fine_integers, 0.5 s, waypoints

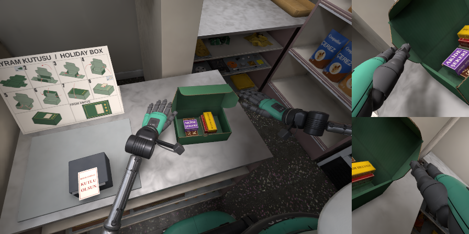R 454 -247 121, 32 10 -94, 91 25 33, 30, tips 56 104 74, 27 143 96, 4 153 102, -18 145 97, -40 122 86. L 503 118 106, 27 -17 -95, -83 45 -32, 30, tips 56 -104 74, 27 -143 97, 5 -154 102, -17 -144 98, -40 -122 85. Base. Camera 148 205 696, 54 -21 -81, -29 -95 5
45401,-24748,12123,17676,23227,4096,2974,5553,10368,7424,2672,14339,9614,414,15344,10215,-1774,14507,9704,-4013,12227,8566,50308,11762,10646,-15101,25482,-4282,2981,5554,-10370,7409,2694,-14341,9693,488,-15361,10160,-1744,-14444,9801,-3974,-12233,8525,0,0,0

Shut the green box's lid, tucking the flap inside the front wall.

47566,-28052,16852,14835,25770,5673,2993,5551,10368,7424,2640,14310,9624,496,15353,10220,-1772,14506,9707,-4014,12237,8555,50307,11752,10638,-15054,25496,-4259,2981,5633,-10414,7418,2739,-14379,9684,463,-15359,10170,-1744,-14457,9787,-3969,-12161,8556,-5,6,4
